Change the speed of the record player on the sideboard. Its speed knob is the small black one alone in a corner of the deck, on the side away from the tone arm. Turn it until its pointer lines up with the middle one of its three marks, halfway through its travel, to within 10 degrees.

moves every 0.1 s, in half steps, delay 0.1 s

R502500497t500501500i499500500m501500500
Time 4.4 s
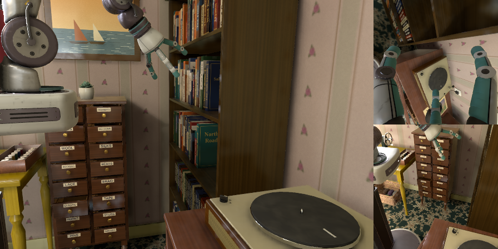C511 R490493447559572537579460453119t500431623i559534623m441534623e423411404

R508504488502504501500t500512500i490494500m510494500
R517512475503512502500
R528524458505522503500t500511499i491495499m509495499
R538532446507530504500t500507499i491495499m509495499
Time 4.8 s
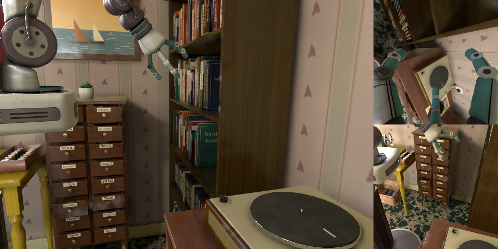C511 R492495444560572535576461449102t500442624i550529624m450529624e425411405

R544538438508534506500t500506500i490494500m510494500
R543542435510536507500t500505500i489494500m510494500
R539546437513536506500t500505500i489494500m511494500
R537548441514536504500t500506500i496498500m504498500
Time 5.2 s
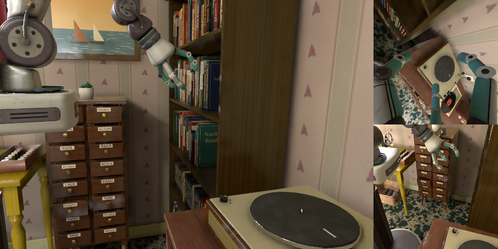C511 R500503432564573525563469429081t500449623i539523623m461523623e434413407

R536548442515534503500t500508500i496497500m504497500
R535548447515534503500t500509500i497498500m503498500
R533552450517534504500t500498500i498499500m502499500
R528554454518534505500t500507500i487492498m514492498
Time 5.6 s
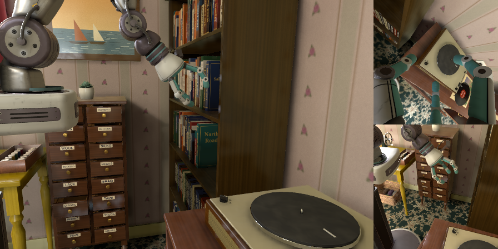C511 R507513422567572517545479413066t500458623i534520623m466520623e447418407

R526556457519534503500t500504500i499499500m501499500
R524556461519532503500t500510499i491495498m509495498
R522558464519532503500t500501500i505503501m495503501
R519558467521532504500
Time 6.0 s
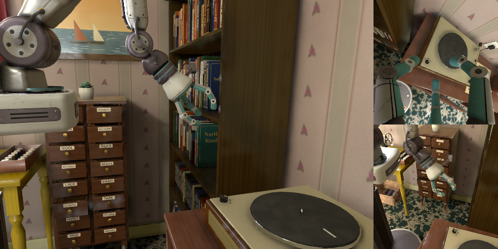C511 R512525414568572511523493403052t500464623i527516622m473516622e460427406

R517560471522532503500
R514562476522530503500t500499500
R512564479522530503500
R509566482522530503500
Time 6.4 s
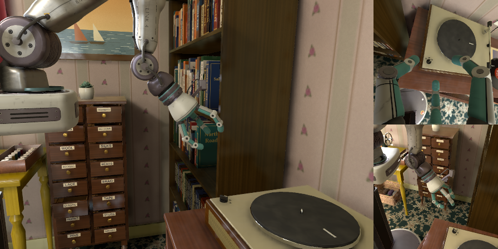C511 R516538409568573507501509400061t500462623i532519623m468519623e472438405

R505566484522530503500
R504566486525528502500
R504560491522526503500
R502552494518522502500
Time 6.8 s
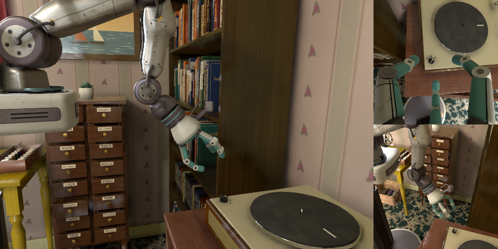C511 R517552406568573505480525405062t500462623i533519623m468519623e480451404

R499538497513516502500
R498526499509510501500
R498514499504506501500
hold
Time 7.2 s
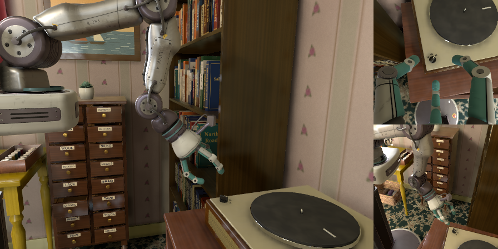C511 R518559406568573505470533411062t500462623i533519623m468519623e484460404

hold
R498500499500500500500
hold
R501500498t500505500i495497500m505497500
R506502499502502508500
R511506502502504518500t500505500
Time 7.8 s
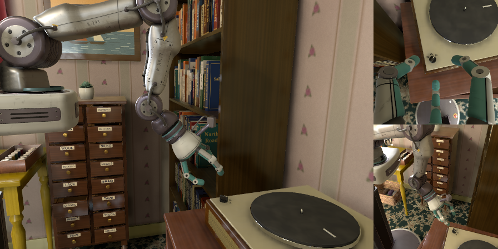C511 R518560406567574505469534411057t500464623i531518624m469518624e484461404

R517510504502504526500t500501500i498499500
R521514504502506530500t500506499i492495498m508495498
R521516504502506533500t500501500i499499500m501499500
R518514505501508534500t500506499i492496498m508496498
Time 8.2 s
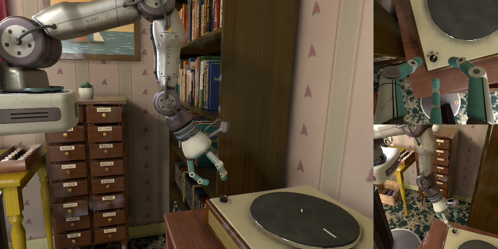C511 R521563407552585504460529413045t500469623i525514623m475514623e483458404

R517514504501508534500t500500501i502501500m498501500
R516516505501508534500
R514520504500508533500m496502501
R512520503500508533500t500499500i502501501
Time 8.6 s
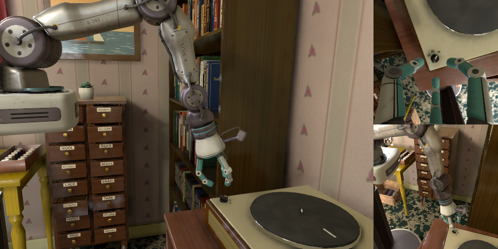C511 R525567408531595503450518416044t500470623i525514623m475514623e483459405

R513520502498508535500
R511518502498508532500
R507516500498506528500
R504512501498504521500
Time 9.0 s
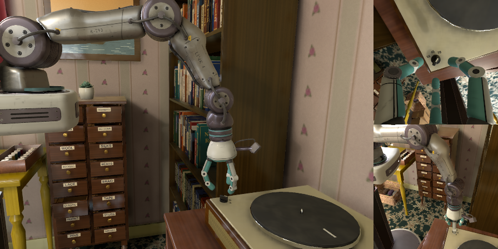C511 R527571409508600501442505419047t500470623i526515623m474515623e486468406

R501508498499502512500
R498502499
hold
hold
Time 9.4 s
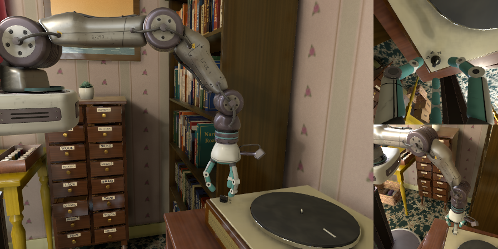C511 R527572409500600500441500419047t500469623i526515623m474515623e487474406

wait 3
R497498498
hold
hold
R499500497t500502500i499499500m501499500
R499510497500498500500t500505500i495497500m504497500
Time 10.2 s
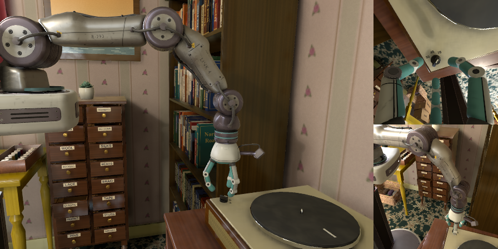C511 R527572409500600500441500419047t500469623i526515623m474515623e487474406

R498520499500496500500t500505500
R498524499500496500500t500505500i495497500m504497500
R498524499500496500500t500505500i495497500m504497500
R498518499t500505500i495497500m504497500
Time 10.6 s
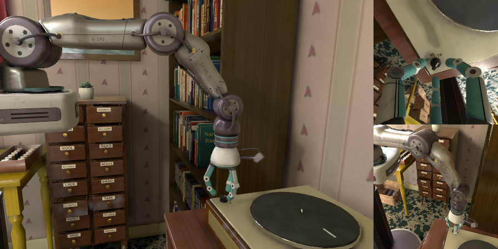C511 R527576409500600500443500418037t500475623i522513623m478513623e487477406

R498512499500498500500t500505500i495497500m504497500
Rt500505500i495497500m505497500
Rt500505500i495497500m505497500
Rt500505500i495497500m505497500
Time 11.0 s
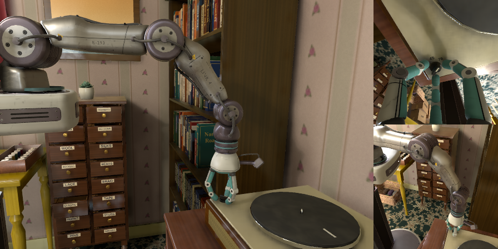C511 R527579409500600500444500417025t500481623i516509623m482510623e487480406

Rt500505500i495497500m505497500
R498500499t500506500i499499500m505497500
Rt500506497i492495495m507496496
Rt500516491i479488486m520489487
Rt500524483i469482473m529483474
